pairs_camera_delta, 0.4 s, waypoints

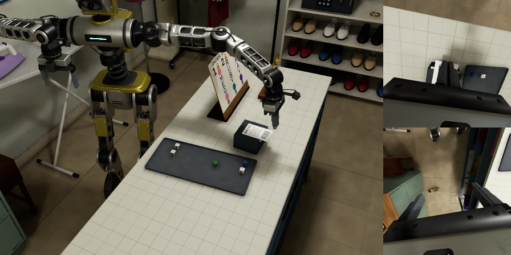R -507 -172 1450, 4 77 64, 98 9 -16, 110. L 341 -17 1507, 18 81 57, -50 57 -65, 3. Base. Camera 1113, -4 -77 -64

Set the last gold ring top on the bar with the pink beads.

R: position x=+0 y=+0 z=+0 | L: position x=+30 y=-72 z=+76 rotation rx=-1.0 ry=-19.7 rz=-17.3 grip=-3
